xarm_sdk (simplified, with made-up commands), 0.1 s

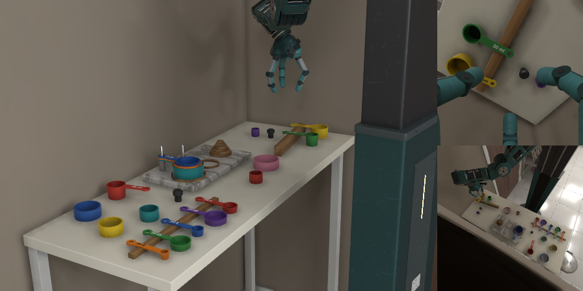R 418 -360 187, 1 -1 -100, 97 26 1, 68, tips 0 -42 153, 37 21 153, -36 21 153. Base. Camera -588 1151 590, 62 -72 -31, -77 -64 -3
arm.set_servo_cartesian([418.0, -359.7, 187.0, 179.4, 0.7, 104.8])
arm.set_gripper_position(389)
arm.move_thumb(0.0, -42.0, 152.7)
arm.move_index(36.7, 21.2, 152.5)
arm.move_middle(-36.4, 21.0, 152.6)
base.move(0.0, 0.0, 0.0)

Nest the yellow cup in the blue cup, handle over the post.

arm.set_servo_cartesian([404.4, -394.2, 200.8, 179.7, 0.1, 119.3])
arm.set_gripper_position(388)
arm.move_thumb(0.0, -41.8, 152.6)
arm.move_index(36.9, 20.7, 152.6)
arm.move_middle(-36.3, 21.0, 152.6)
